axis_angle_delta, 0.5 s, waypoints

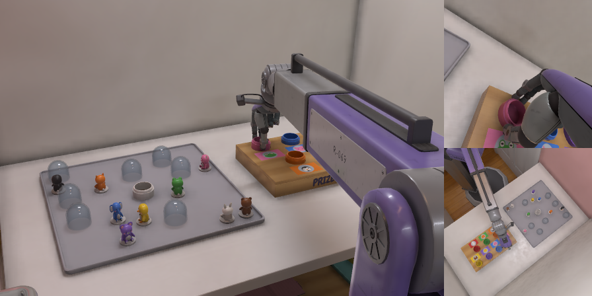R 554 -625 62, 0 0 -100, 60 -80 0, 42, tips 14 16 122, 24 72 123, 6 74 123, -8 29 64, -17 31 56. Base. Camera 60 447 605, 44 -78 -43, -87 -49 0

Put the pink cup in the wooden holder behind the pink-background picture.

position: 0.0 0.0 -0.5; rotation: 0.01 -0.03 1.00 1.0; gripper: 2.7; thumb: 0.1 0.8 -0.1; index: 0.0 -0.4 -0.1; middle: 0.0 -0.6 -0.1; ring: 0.0 0.0 -0.1; little: 0.0 0.0 0.1
base: 0.0 0.0 0.0
